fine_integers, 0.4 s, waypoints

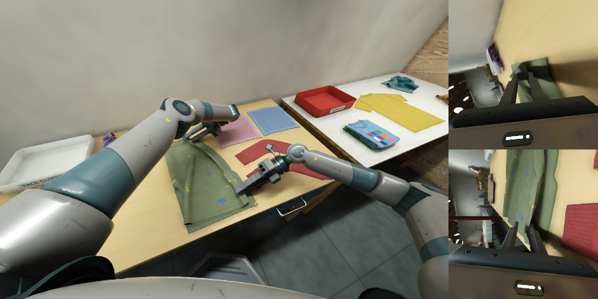R 414 -32 843, -40 77 -50, 23 -44 -87, 28. L 695 242 844, -23 83 -50, 13 -48 -87, 28. Base. Head 5 48. Camera 135 5 1400, 66 6 -75, 9 -100 0
41350,-3224,84331,-20444,-4973,2876,2775,69478,24207,84362,-20814,-2821,1617,2842,0,0,0,889,8381

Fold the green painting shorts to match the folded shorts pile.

43201,-6766,85170,-20461,-4980,2876,2774,70697,22119,85145,-20803,-2811,1614,2841,7,-8,-1,883,8379
